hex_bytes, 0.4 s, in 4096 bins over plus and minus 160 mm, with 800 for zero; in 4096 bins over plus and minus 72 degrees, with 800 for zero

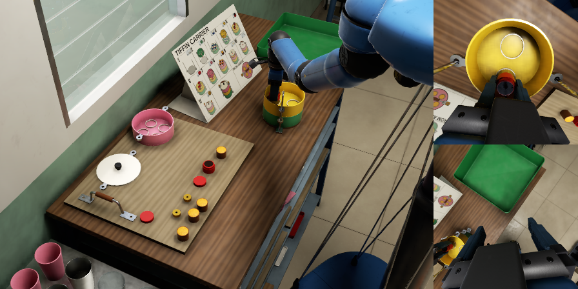R 513 973 1710, -13 91 40, 95 0 31, 94. L 218 1170 1536, 0 100 0, -20 0 -98, 40. Base. Camera 2122, 0 68 73, 100 0 0

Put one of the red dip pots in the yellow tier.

8008008008008008000007FE800891800800800992800800800
